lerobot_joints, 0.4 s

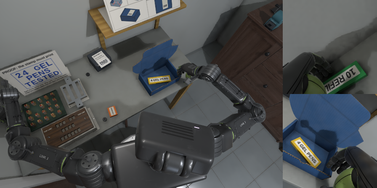R joints 36 72 -20 130 69 -81 31, 410 -290 899, 0 -1 -100, 97 25 0, 40, tips 15 19 125, 21 74 126, 4 74 126, -12 75 122, -28 77 110. L joints 56 63 -52 50 38 -87 94, 438 699 755, 1 -1 -100, 31 -95 2, 48, tips 15 -15 124, 21 -78 126, 4 -78 125, -13 -79 122, -27 -81 109. Torso joints 300. Base. Camera 35 84 1668, 38 -14 -91, -22 -97 6
{"right_j1.pos": 35.6, "right_j2.pos": 71.7, "right_j3.pos": -19.9, "right_j4.pos": 129.8, "right_j5.pos": 69.2, "right_j6.pos": -81.3, "right_j7.pos": 31.3, "right_grip.pos": 42, "right_thumb_x.pos": 14.8, "right_thumb_y.pos": 19.5, "right_thumb_z.pos": 124.5, "right_index_x.pos": 20.7, "right_index_y.pos": 74.4, "right_index_z.pos": 125.6, "right_middle_x.pos": 4.5, "right_middle_y.pos": 74.5, "right_middle_z.pos": 125.6, "right_ring_x.pos": -12.2, "right_ring_y.pos": 74.7, "right_ring_z.pos": 121.7, "right_little_x.pos": -27.7, "right_little_y.pos": 77.1, "right_little_z.pos": 109.5, "left_j1.pos": 56.2, "left_j2.pos": 62.5, "left_j3.pos": -52.1, "left_j4.pos": 49.9, "left_j5.pos": 37.9, "left_j6.pos": -87.0, "left_j7.pos": 93.7, "left_grip.pos": 50, "left_thumb_x.pos": 15.1, "left_thumb_y.pos": -15.2, "left_thumb_z.pos": 124.5, "left_index_x.pos": 20.9, "left_index_y.pos": -78.1, "left_index_z.pos": 125.5, "left_middle_x.pos": 4.4, "left_middle_y.pos": -78.0, "left_middle_z.pos": 125.3, "left_ring_x.pos": -12.6, "left_ring_y.pos": -79.0, "left_ring_z.pos": 122.0, "left_little_x.pos": -27.4, "left_little_y.pos": -81.0, "left_little_z.pos": 109.4, "t1.pos": 300.3, "forward.pos": 0.0, "left.pos": 0.0, "turn_left.pos": 0.0}

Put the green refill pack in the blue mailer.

{"right_j1.pos": 35.8, "right_j2.pos": 71.6, "right_j3.pos": -20.0, "right_j4.pos": 129.8, "right_j5.pos": 69.2, "right_j6.pos": -81.4, "right_j7.pos": 31.3, "right_grip.pos": 42, "right_thumb_x.pos": 14.8, "right_thumb_y.pos": 18.8, "right_thumb_z.pos": 124.2, "right_index_x.pos": 20.7, "right_index_y.pos": 74.4, "right_index_z.pos": 125.6, "right_middle_x.pos": 4.4, "right_middle_y.pos": 74.5, "right_middle_z.pos": 125.5, "right_ring_x.pos": -12.1, "right_ring_y.pos": 74.6, "right_ring_z.pos": 121.8, "right_little_x.pos": -27.9, "right_little_y.pos": 77.2, "right_little_z.pos": 109.5, "left_j1.pos": 55.9, "left_j2.pos": 62.3, "left_j3.pos": -52.1, "left_j4.pos": 49.5, "left_j5.pos": 38.0, "left_j6.pos": -86.6, "left_j7.pos": 93.7, "left_grip.pos": 18, "left_thumb_x.pos": 15.2, "left_thumb_y.pos": -25.2, "left_thumb_z.pos": 123.8, "left_index_x.pos": 21.1, "left_index_y.pos": -71.4, "left_index_z.pos": 125.1, "left_middle_x.pos": 4.4, "left_middle_y.pos": -70.2, "left_middle_z.pos": 124.8, "left_ring_x.pos": -12.7, "left_ring_y.pos": -68.2, "left_ring_z.pos": 121.3, "left_little_x.pos": -27.6, "left_little_y.pos": -69.3, "left_little_z.pos": 109.5, "t1.pos": 300.2, "forward.pos": 0.0, "left.pos": -0.2, "turn_left.pos": 0.0}
